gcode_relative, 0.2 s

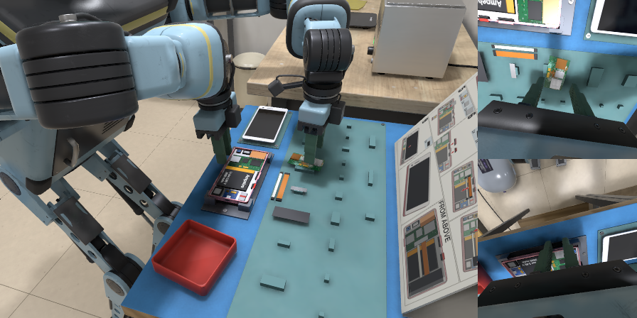R 378 30 24, 9 2 -100, -13 99 1, 21. L 553 99 40, -1 -1 -100, -1 100 -1, 50. Base. Camera 689 -484 468, -37 70 -61, 89 45 -4

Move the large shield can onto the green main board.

T1 G91 G1 X-6.5 Y-1.7 Z1.0 A0.0 B0.1 C0.5 S21.0
T2 G91 G1 X4.4 Y-0.8 Z-4.7 A0.2 B-0.1 C-0.5 S50.5
